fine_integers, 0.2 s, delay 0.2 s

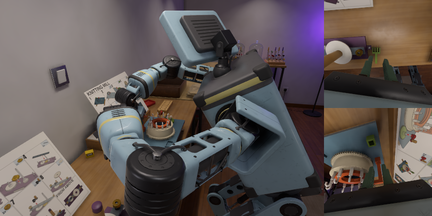R 525 -35 139, 0 -51 -86, 100 0 0, 22. L 421 317 152, 0 0 -100, -28 -96 0, 30. Base. Camera 120 774 620, 29 -86 -41, -95 -31 -4
52532,-3472,13904,19186,19271,-5235,2164,42121,31707,15158,31060,-4386,-27,2963,0,0,0

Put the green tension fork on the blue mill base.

50758,-3901,19526,21525,19629,-2892,2164,37175,32296,7262,31335,-1556,-32,2963,-11,2,0
